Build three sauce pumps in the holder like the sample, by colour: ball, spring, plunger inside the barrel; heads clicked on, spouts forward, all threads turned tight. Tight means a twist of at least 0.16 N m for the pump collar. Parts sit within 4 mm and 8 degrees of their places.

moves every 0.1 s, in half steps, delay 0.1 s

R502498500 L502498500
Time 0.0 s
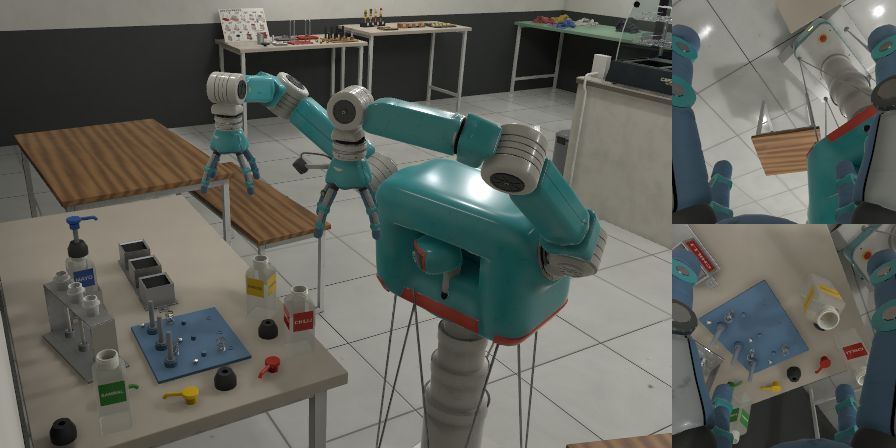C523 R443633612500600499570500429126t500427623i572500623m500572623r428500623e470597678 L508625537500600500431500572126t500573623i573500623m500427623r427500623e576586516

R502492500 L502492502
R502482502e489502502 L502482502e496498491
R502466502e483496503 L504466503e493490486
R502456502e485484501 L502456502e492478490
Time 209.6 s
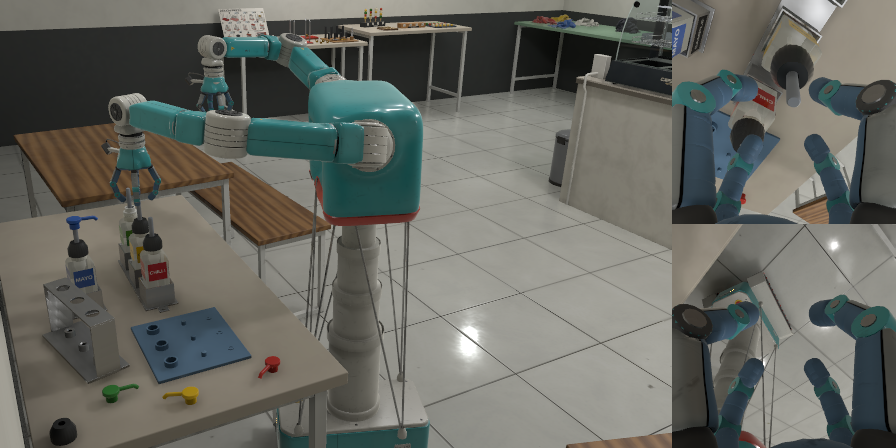C523 R407636777500600500587500549049t500469623i531500623m500531623r469500623e465590820 L383648632499600500474500597051t500532623i533500623m500467624r468500623e445599594

L527444416i501500500m500499500r498500500
L535460413
L544480409t500501500i501500500
L555486409500500498500r499500500
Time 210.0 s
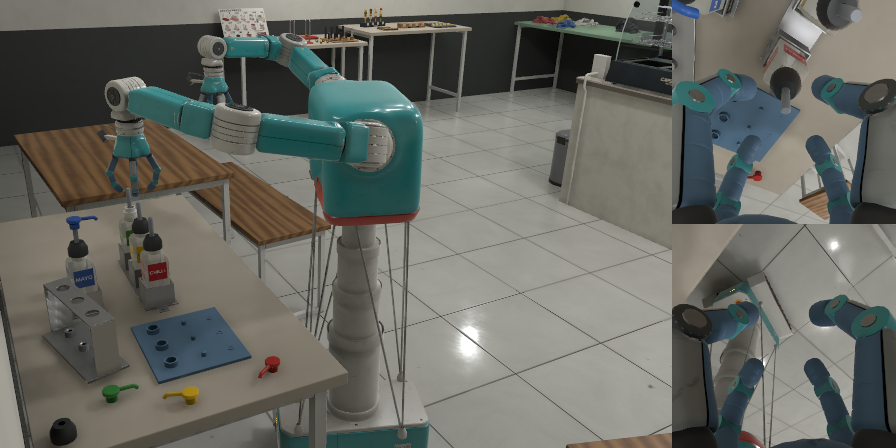C523 R407636777500600500587500549049t500469623i531500623m500531623r469500623e465590820 L388637613499600500474500597054t500534623i533500623m500467624r467500623e453593580

L562484414t500501500i501500500m500499500r499500500
L568476424i501500500
L573468431t500501500i501500500m500498500r499500500
L578464436i501500500r499500500
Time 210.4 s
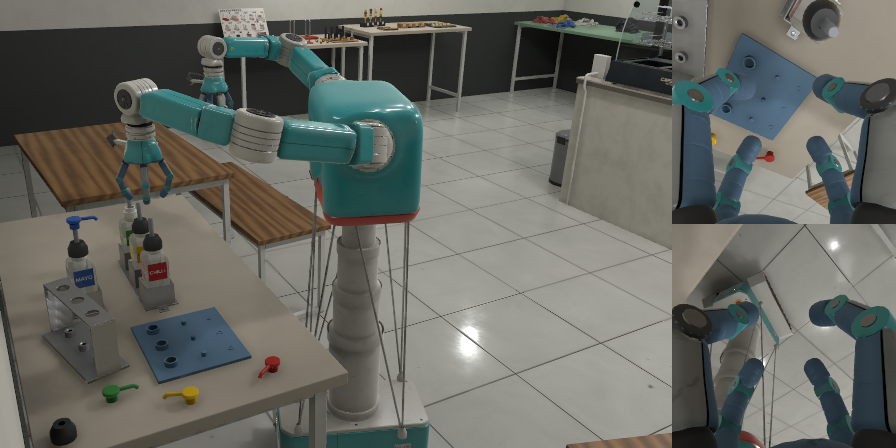C523 R407636777500600500587500549049t500469623i531500623m500531623r469500623e465590820 L401634595500600500474500597055t500535623i534500623m500466624r466500623e465592563

L583464443t500501500i501500500r499500500
L581466453r499500500
L573468461
L554478472e553486478
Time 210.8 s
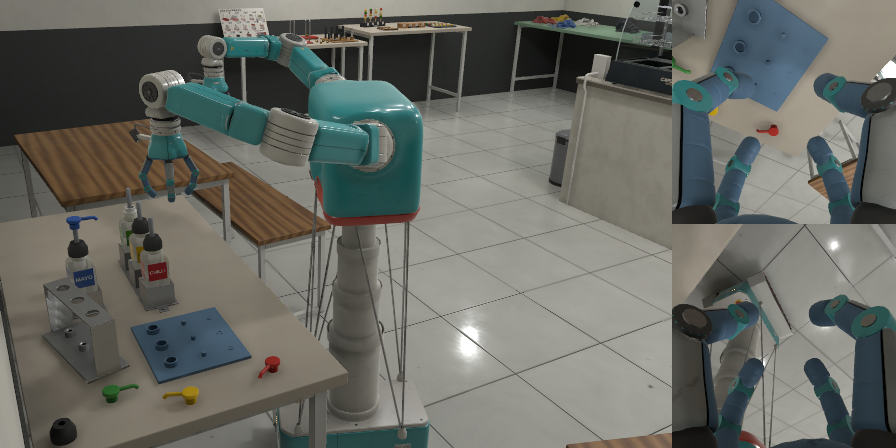C523 R407636777500600500587500549049t500469623i531500623m500531623r469500623e465590820 L418627582499600500474500597057t500535623i535500623m500464624r465500623e482589551

L536486481
L518490491
hold
hold
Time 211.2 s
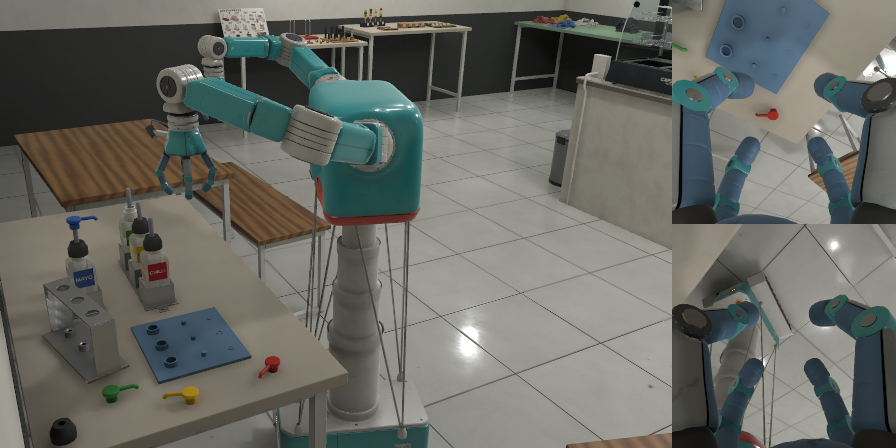C523 R407636777500600500587500549049t500469623i531500623m500531623r469500623e465590820 L426624577500600500474500597058t500536623i535500623m500464624r465500623e491587548

hold
L502498500
B500500499
B501500494
B501500486
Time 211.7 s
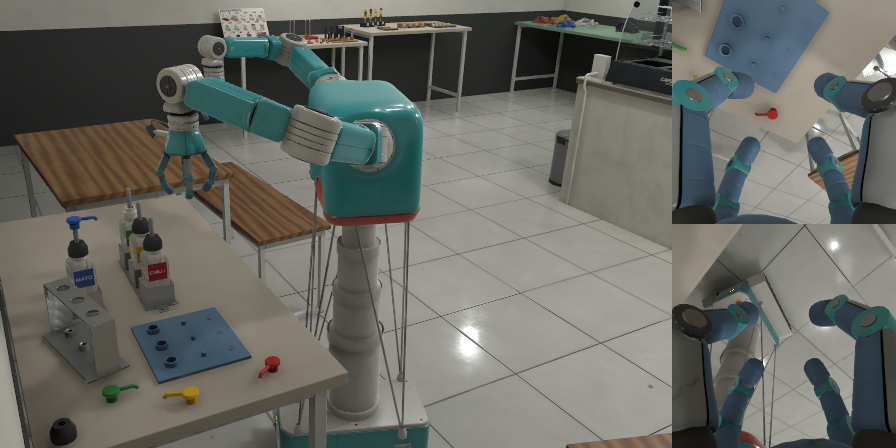C523 R407636777500600500587500549049t500469623i531500623m500531623r469500623e465590820 L426624577500600500474500597058t500536623i535500623m500464624r465500623e491587548

B502500477
L504496503 B503499469
R504498503 B503498462
B504497456
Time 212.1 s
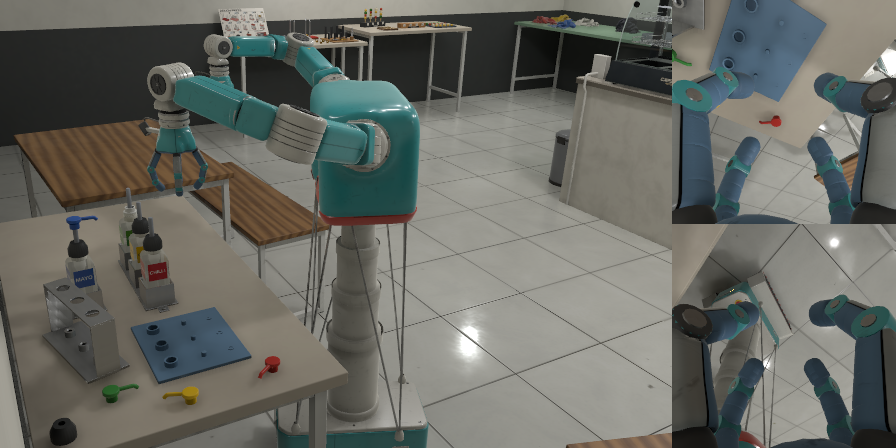C523 R412635782500600500590500544049t500469623i531500623m500531623r469500623e472590823 L419623582500600500480500598058t500536623i535500623m500464624r465500623e482587549

L498498500 B505496449
L498498502 B505494444
B506493440
B507491437
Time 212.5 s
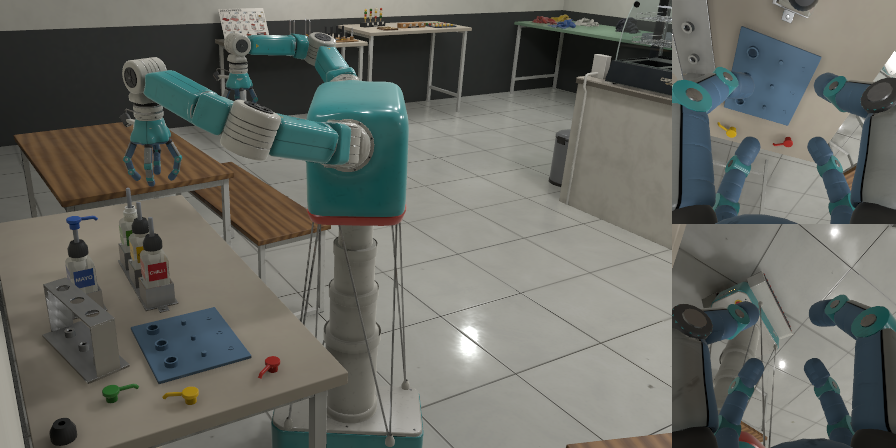C523 R426636797500600500596500530049t500469623i531500623m500531623r469500623e492590827 L402624598500600500495500600058t500536623i535500623m500464624r465500623e459587555

R502498502 B507488435
B508486433
B509484430
L499498504 B509482432
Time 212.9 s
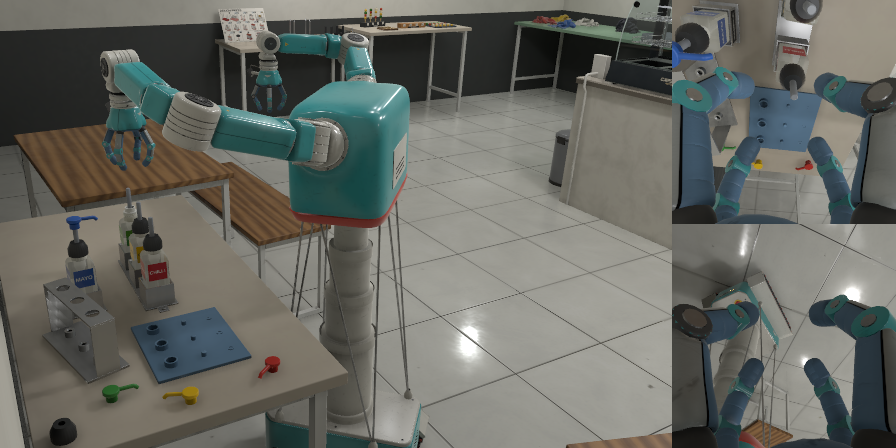C523 R450636813500600500600500508049t500469623i531500623m500531623r469500623e521590828 L382623624500600500518500598058t500536623i535500623m500464624r465500623e428587570

B509480433
B509477435
B509475439
B508472439
